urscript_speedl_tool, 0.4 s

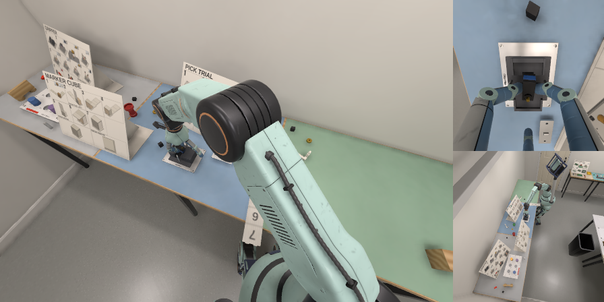R -199 636 401, -6 100 2, 78 4 62, 72, tips 0 -18 146, 14 10 146, -84 48 139. Base. Head 5 59. Camera 706, 0 86 52, 100 0 0

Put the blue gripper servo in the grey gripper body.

speedl(in_tool([0.006, -0.006, -0.002, -0.14, -0.30, -0.15]), a=5)
rq_move(153)
set_thumb([0.000, 0.000, 0.000])
set_index([0.000, 0.000, 0.000])
set_middle([0.000, 0.000, 0.000])
set_base([0.000, 0.000, 0.000])
set_head([0.00, 0.00])
